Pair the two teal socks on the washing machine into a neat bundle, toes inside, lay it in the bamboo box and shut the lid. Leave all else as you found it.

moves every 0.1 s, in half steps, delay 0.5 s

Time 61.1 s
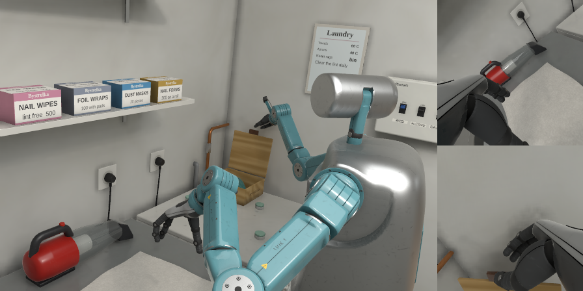C517 R560609711435558550565507576030t515524625i521569626m504569625e602626617 L491636476501600500590499457096t515512623i521394624m504394625e525619400

R456510440524484481500
R455514437524482479500
R455522435523484476500e523534476
R455528437523484476500
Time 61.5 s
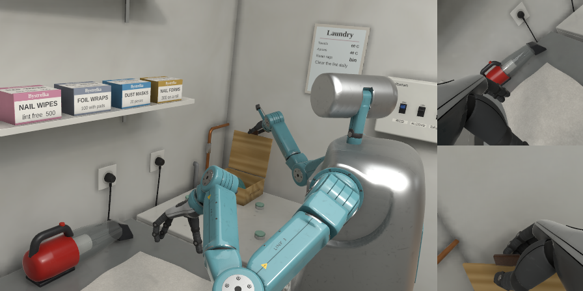C517 R553616708436558551562500578030t515524625i521569626m504569625e602630614 L491636476501600500590499457096t515512623i521394624m504394625e525619400

R458534440523484476500
R459540443521484476500
R460546445520486473500
R463550449521486471500
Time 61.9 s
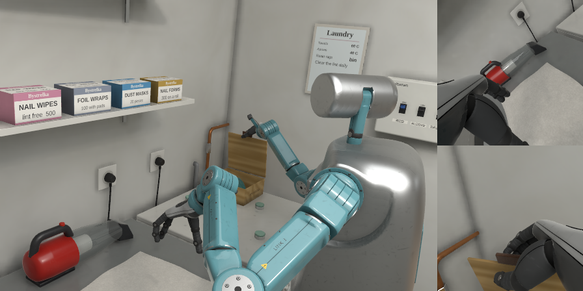C517 R544617696438557554551477583030t515524625i521569626m504569625e604638607 L491636476501600500590499457096t515512623i521394624m504394625e525619400

R466556452521488471500
R469562457519488471500e515514486
R471566462519490471500e514510490
R476568466520492469500
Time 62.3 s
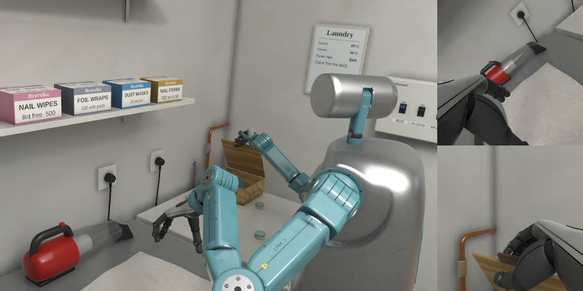C517 R535624683443559557536455582030t515524625i521569626m504569625e609645602 L491636476501600500590499457096t515512623i521394624m504394625e525619400

R477570470517492470500
R481570476515494469500
R485568482515494471500
R488562485513496475500
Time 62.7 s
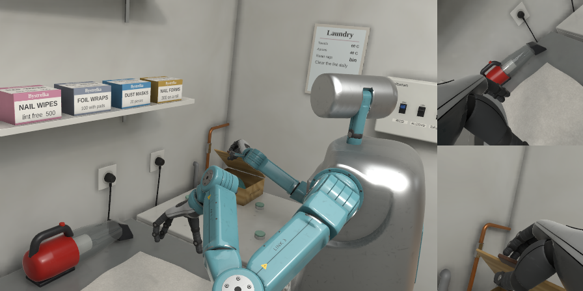C517 R528636672450561561517437576030t515524625i521569626m504569625e612649598 L491636476501600500590499457096t515512623i521394624m504394625e525619400

R493552489512498479500
R496540494510498484500
R497536497507500486500
R497534497507500486500
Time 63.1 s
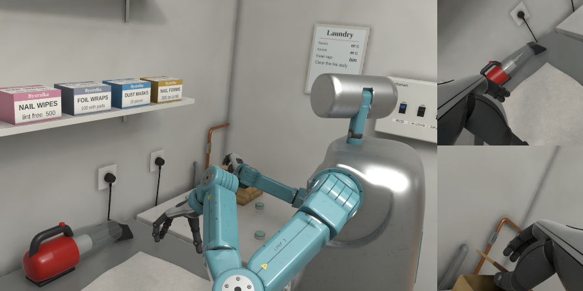C517 R524651666461563568497426567030t515524625i521569626m504569625e612651595 L491636476501600500590499457096t515512623i521394624m504394625e525619400

R498520499
hold
R500500500
hold
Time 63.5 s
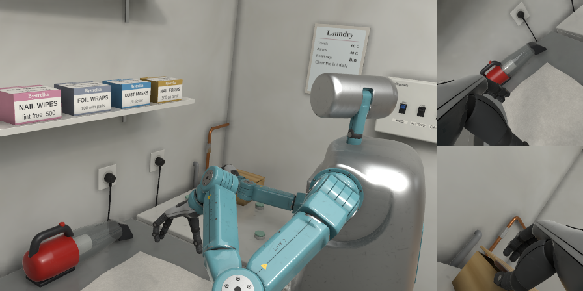C517 R522662664470562573483422560030t515524625i521569626m504569625e612651593 L491636476501600500590499457096t515512623i521394624m504394625e525619400

R501500496t500498500i500502500m500502500
R501498473t500493500i500508500m500507500
R504494448t500487500i500513500m500513500e514512484
R506486434499500502500t500483500i500516500m500516500
R508476435t500486500i500513500m500514500
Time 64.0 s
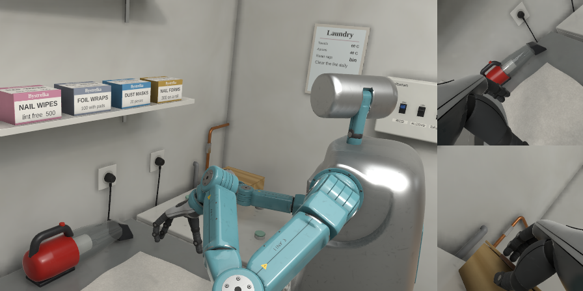C517 R522667664474561575478421557030t515524625i521569626m504569625e610651593 L491636476501600500590499457096t515512623i521394624m504394625e525619400

R515456435m500508500
R523436436
R527426437
R529424438e515506486
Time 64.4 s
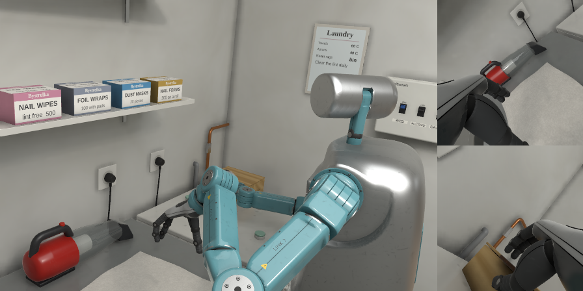C517 R522666656473561574478421557048t515516625i521579626m504579626e612653591 L491636476501600500590499457096t515512623i521394624m504394625e525619400

R528424440e508504488
R526428444e501506485
R517454466
hold
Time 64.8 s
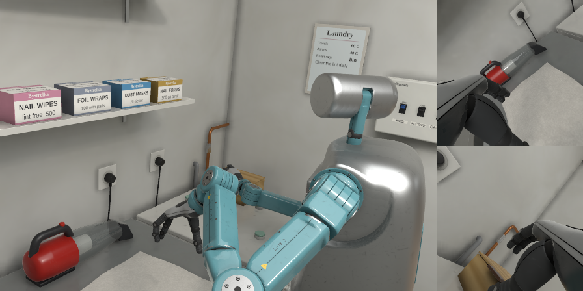C517 R526655642473561574479421558070t515505625i521589626m504589626e617656586 L491636476501600500590499457096t515512623i521394624m504394625e525619400

R500500500
hold
hold
hold
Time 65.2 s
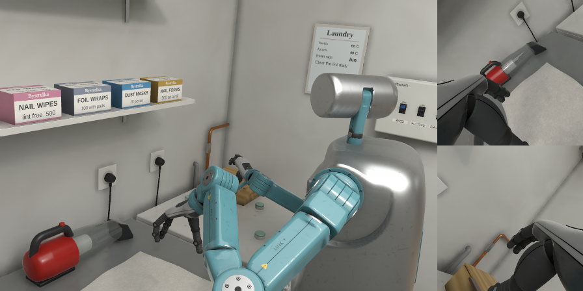C517 R532640630473561574479421558070t515504625i521589626m504589626e619657582 L491636476501600500590499457096t515512623i521394624m504394625e525619400

hold
hold
hold
hold
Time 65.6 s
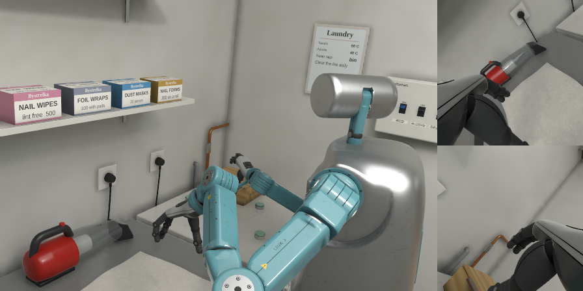C517 R532639629473561574479421558070t515504625i521589626m504589626e619658582 L491636476501600500590499457096t515512623i521394624m504394625e525619400

hold
hold
hold
hold
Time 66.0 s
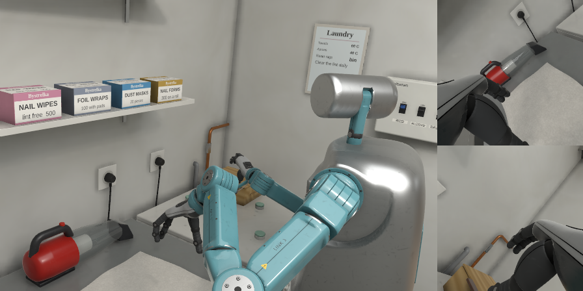C517 R532639629473561574479421558070t515504625i521589626m504589626e619658582 L491636476501600500590499457096t515512623i521394624m504394625e525619400

hold
hold
hold
hold
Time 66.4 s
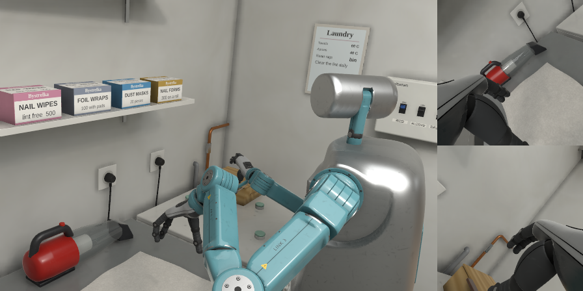C517 R532639629473561574479421558070t515504625i521589626m504589626e619658582 L491636476501600500590499457096t515512623i521394624m504394625e525619400

done
